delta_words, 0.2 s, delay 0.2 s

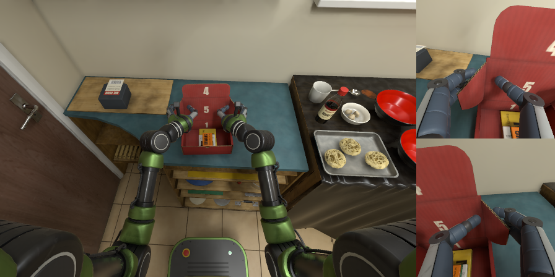R 95 598 533, 2 35 94, 100 -1 -2, 22, tips 0 -17 142, 12 20 144, -12 24 145. L -103 599 532, -3 35 94, 100 1 3, 33, tips 0 25 145, 12 -24 146, -12 -26 146. Base. Head 0 57. Camera 778, 0 84 54, 100 0 0

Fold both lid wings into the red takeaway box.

R left 13 up 3 near 5 cw 8 tipright 3 close 13t500508498i500493499m500491498 L right 13 up 2 near 5 ccw 8 tipleft 2 close 27t500484494i500513497m500513497 B500500500
